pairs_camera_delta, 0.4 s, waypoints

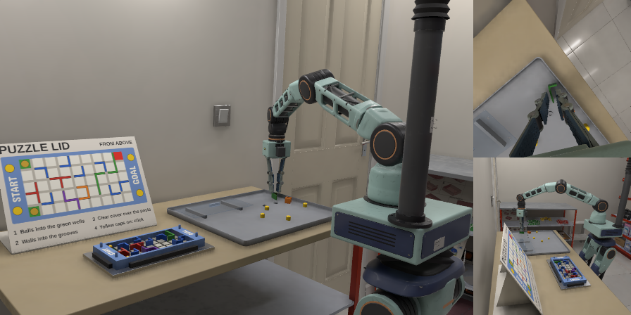R 150 115 1767, -2 98 17, 95 -4 32, 18. Base. Camera 459, 3 -99 -17

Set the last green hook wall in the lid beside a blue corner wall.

position x=-5 y=+18 z=+7 | base forward=+0 left=+0 turn_left=+0.0
